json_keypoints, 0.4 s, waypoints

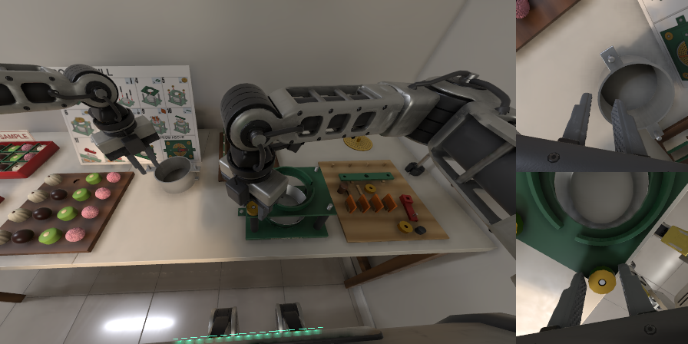R 300 -6 974, 0 -1 -100, -71 -71 0, 39. L 452 273 954, 1 0 -100, 67 -74 0, 25. Base. Camera 118 -4 1294, 66 -4 -75, -6 -100 0
{"right": {"points": [299.3, -5.3, 1094.1, 320.6, 14.5, 974.0, 279.0, -27.2, 974.2]}, "left": {"points": [451.0, 273.1, 1074.0, 466.7, 256.3, 954.1, 436.7, 289.6, 953.9]}, "base": [0.0, 0.0, 0.000]}

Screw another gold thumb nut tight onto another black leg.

{"right": {"points": [299.8, -5.7, 1094.2, 296.3, 22.7, 974.0, 303.9, -35.7, 974.4]}, "base": [-0.1, 0.0, 0.000]}
